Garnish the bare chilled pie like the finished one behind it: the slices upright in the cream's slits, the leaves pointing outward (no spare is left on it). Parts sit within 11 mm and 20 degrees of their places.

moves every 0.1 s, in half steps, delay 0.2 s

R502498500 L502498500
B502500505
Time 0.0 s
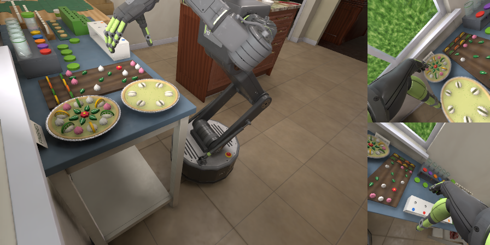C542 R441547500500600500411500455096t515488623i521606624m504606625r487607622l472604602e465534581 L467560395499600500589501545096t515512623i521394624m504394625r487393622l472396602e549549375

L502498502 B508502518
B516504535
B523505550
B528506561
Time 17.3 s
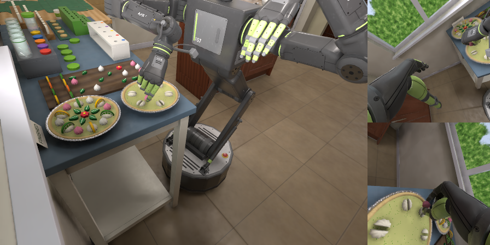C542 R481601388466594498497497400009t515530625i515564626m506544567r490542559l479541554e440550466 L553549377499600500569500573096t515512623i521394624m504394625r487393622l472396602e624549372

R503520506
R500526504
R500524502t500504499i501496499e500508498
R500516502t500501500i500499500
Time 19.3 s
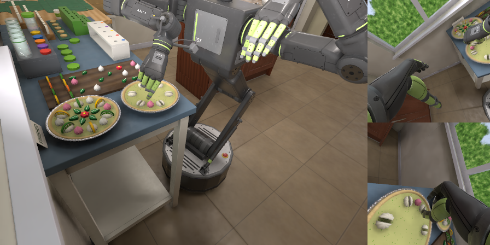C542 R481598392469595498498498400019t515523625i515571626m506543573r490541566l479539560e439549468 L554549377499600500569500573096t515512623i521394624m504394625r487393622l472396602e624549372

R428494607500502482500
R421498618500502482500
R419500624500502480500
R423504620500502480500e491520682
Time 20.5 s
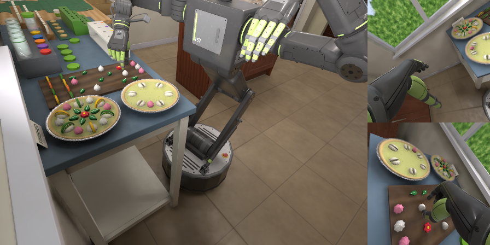C542 R445604448500600497494497400020t515523625i515571626m506543574r490540566l479539560e431560548 L553549377499600500569500573096t515512623i521394624m504394625r487393622l472396602e624550372

hold
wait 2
R502498498
hold
hold
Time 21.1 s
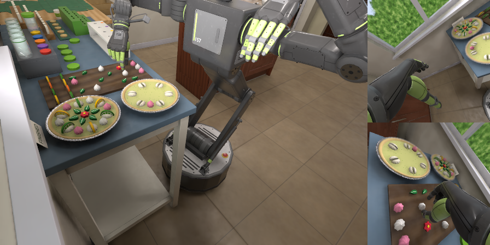C542 R445605448500600497494498400020t515523625i515571626m506543574r490540566l479539560e431560548 L553549377499600500569500573096t515512623i521394624m504394625r487393622l472396602e624550372

R500500500
hold
R500502500
R498514502
R496528502
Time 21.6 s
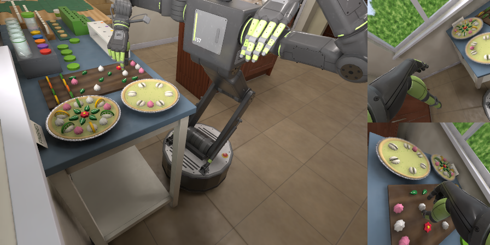C542 R445605447500600497494497400020t515523625i515571626m506543574r490540566l479539560e431560548 L553549377499600500569500573096t515512623i521394624m504394625r487393622l472396602e624550372

R498530502
R500526500t500506500i500492500
R500516500
R500510500t500506500i501492500
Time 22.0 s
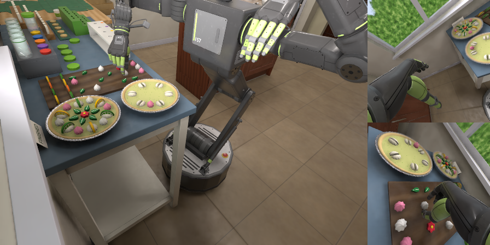C542 R445610448500600498494498400020t515523625i515571626m506543574r490540566l479539560e431561548 L553549377499600500569500573096t515512623i521394624m504394625r487393622l472396602e624550372

Rt500505500i501492500
Rt500501499i500496499
Rt501505499i501493498m500500499r500500499l500500499
Rt501507498i501493497m500500497r500500497l501500497
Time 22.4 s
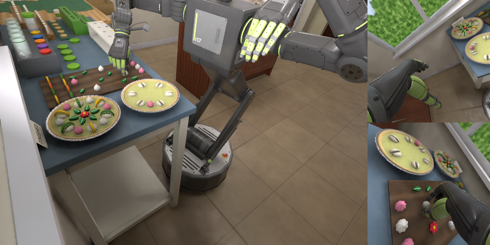C542 R445612447500600498494498400010t515528625i515563627m506543574r490540566l479539560e431562548 L553549377499600500569500573096t515512623i521394624m504394625r487393622l472396602e624550372

Rt501509498i501493498
R500492502t501508498m500500497r500500497
R500482502m500500497r500500497l500500498
R500468500
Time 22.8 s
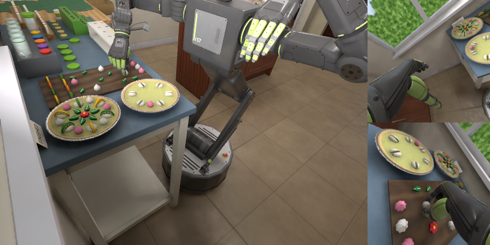C542 R445612448500600498494498400010t515528625i515562626m506544572r490540564l479539557e431562548 L553549377499600500569500573096t515512623i521394624m504394625r487393622l472396602e624550372

R502456498m500500497r500501497l500501498
R515454489500496500500
R534458477500492500500
R564462456500490500500m500500498r500501499l500501499e476478434
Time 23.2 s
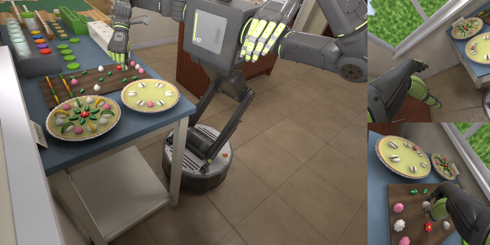C542 R445605447500600497494497400010t515528624i515562626m507544568r490540560l479539555e431561548 L553549377499600500569500573096t515512623i521394624m504394625r487393622l472396602e624550372

R590464437500486500500e470472398
R605480426500484500500e474478372
R607500425500484500500e485486363
R583516444500488500500
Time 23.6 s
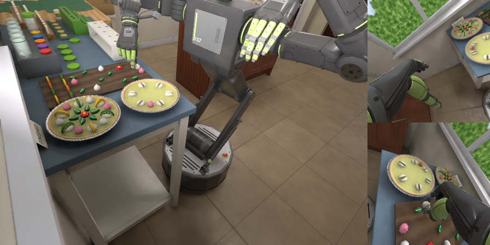C542 R461597436500600497504497400010t515528624i515562626m507544566r490541559l478541554e426556533 L553549377500600500569500573096t515512623i521394624m504394625r487393622l472396602e624550372

R553522465498492498500
R523514486498496498500
R506504499
hold
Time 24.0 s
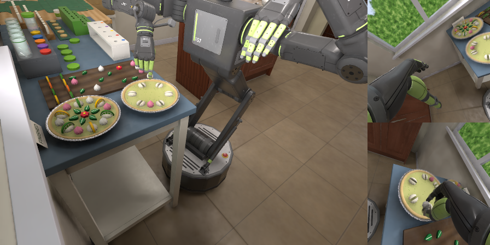C542 R477601424501600498512498401010t515528624i515562626m507544566r490542559l478541554e423555510 L554549377499600500569500573096t515512623i521394624m504394625r487393622l472396602e624550372

hold
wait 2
R498498504
hold
hold
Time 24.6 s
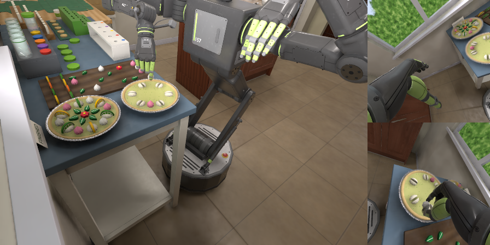C542 R477601424501600497512497401010t515528624i515562626m507544566r490542559l478541554e423556509 L553549377499600500569500573096t515512623i521394624m504394625r487393622l472396602e624550372

hold
R498510500
R500522500
R500526502
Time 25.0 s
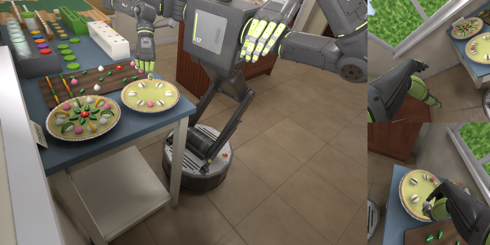C542 R477601425501600497512497401010t515528624i515562626m507544566r490542559l478541554e423556509 L553549377499600500569500573096t515512623i521394624m504394625r487393622l472396602e624550372

R500524502t501505499i501495499
R498516502t500502500i500498500
R500510502t500499500i500501500
Rt500497500i500503500
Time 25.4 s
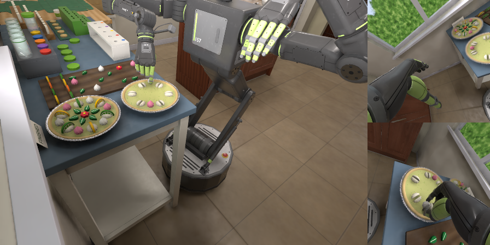C542 R477606424501600497512497401010t515528624i515562626m507544566r490542559l478541554e423559509 L553549377499600500569500573096t515512623i521394624m504394625r487393622l472396602e624550372

R500500502t500495500i500505500
Rt500494499i500508499m500499503r500500502l500499502
Rt500498500i500505499m500498504l500499504
Rm500498504
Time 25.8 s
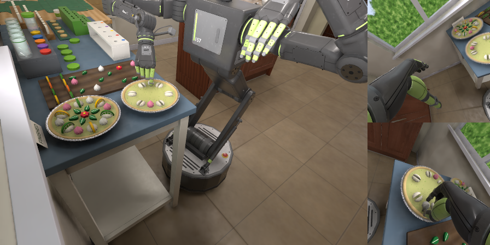C542 R477608424501600497512497401014t515525625i515565626m507544566r490542559l478541554e423560509 L553549377499600500569500573096t515512623i521394624m504394625r487393622l472396602e624550372

R500496502m500501505r500500502l501499504
R500488502l501500502
R500478502i500499500m500501503r500500502
R500468502r500500502l500500501
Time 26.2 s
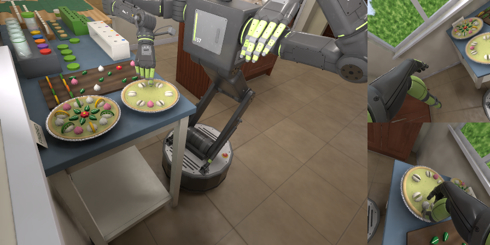C542 R477608424501600497512497401018t515523624i515570625m507542571r490541562l478539558e423560509 L553549377499600500569500573096t515512623i521394624m504394625r487393622l472396602e624550372

R498460504500498500500t500499500i500501500
R492460517500484500500r500500502
R483464532500466500500r500499501
R473478555500450498500r500499501
